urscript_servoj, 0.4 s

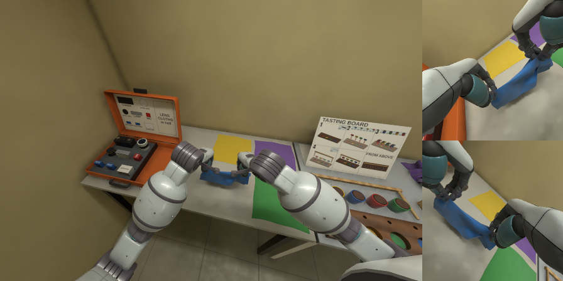R joints 22 42 -29 138 16 -93 49, 493 -186 938, -1 -1 -100, 100 -5 0, 0, tips 22 53 151, 30 70 154, 6 74 152. L joints 29 14 -35 126 11 -95 20, 531 -19 939, -1 1 -100, -92 38 1, 0, tips 23 -56 150, 30 -73 154, 5 -66 153. Torso joints 542. Base. Head -5 45. Camera 143 -7 1523, 70 -6 -71, -9 -100 0
servoj([0.3856, 0.7323, -0.5057, 2.4003, 0.2761, -1.6185, 0.8632]) # right
rq_move(255) # right
set_thumb([0.022, 0.053, 0.151]) # right
set_index([0.030, 0.070, 0.154]) # right
set_middle([0.006, 0.074, 0.152]) # right
servoj([0.4977, 0.2399, -0.6031, 2.2000, 0.1838, -1.6640, 0.3496]) # left
rq_move(255) # left
set_thumb([0.023, -0.056, 0.150]) # left
set_index([0.030, -0.073, 0.154]) # left
set_middle([0.005, -0.066, 0.153]) # left
set_torso([0.542])
set_base([0.000, 0.000, 0.0000])
set_head([-0.0887, 0.7861])

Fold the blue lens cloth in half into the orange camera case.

servoj([0.5028, 0.7064, -0.5575, 2.2901, 0.4135, -1.4995, 0.6651]) # right
set_thumb([0.024, 0.070, 0.143]) # right
set_index([0.029, 0.053, 0.147]) # right
set_middle([0.006, 0.073, 0.151]) # right
servoj([0.4489, 0.2322, -0.5706, 2.2410, 0.0298, -1.7370, 0.4902]) # left
set_thumb([0.024, -0.070, 0.144]) # left
set_index([0.029, -0.058, 0.148]) # left
set_middle([0.006, -0.060, 0.150]) # left
